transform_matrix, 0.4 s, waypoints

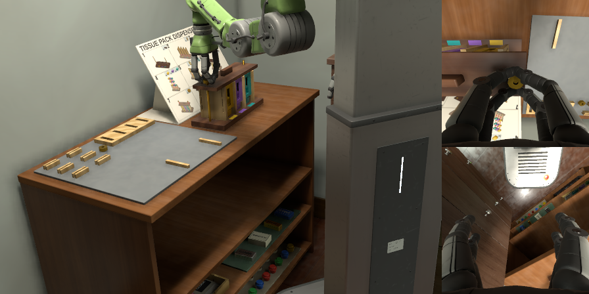R 260 -144 126, 0 0 -100, 0 100 0, 126, tips 18 -74 147, 18 74 147, -18 74 147, -18 -74 147. L 495 257 169, 0 -1 -100, -63 78 0, 0, tips 19 2 145, 18 -4 146, -18 -2 145, -18 5 147. Base. Camera -1103 723 672, 87 -27 -41, -32 -94 -7
right matrix: -1.000 0.003 0.001 0.260 0.003 1.000 0.000 -0.144 -0.001 0.000 -1.000 0.126; gripper: 0.126; thumb: 0.018 -0.074 0.147; index: 0.018 0.074 0.147; middle: -0.018 0.074 0.147; ring: -0.018 -0.074 0.147
left matrix: -0.776 -0.630 0.000 0.495 -0.630 0.776 -0.006 0.257 0.004 -0.004 -1.000 0.169; gripper: 0.000; thumb: 0.019 0.002 0.145; index: 0.018 -0.004 0.146; middle: -0.018 -0.002 0.145; ring: -0.018 0.005 0.147
base: 0.000 0.000 0.000

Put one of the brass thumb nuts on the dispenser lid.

right matrix: -1.000 0.003 0.000 0.260 0.003 1.000 -0.001 -0.144 0.000 -0.001 -1.000 0.126
left matrix: -0.972 0.236 0.000 0.496 0.236 0.972 -0.002 0.258 0.000 -0.002 -1.000 0.168; thumb: 0.018 -0.009 0.139; index: 0.018 0.015 0.135; middle: -0.018 0.015 0.135; ring: -0.018 -0.015 0.136
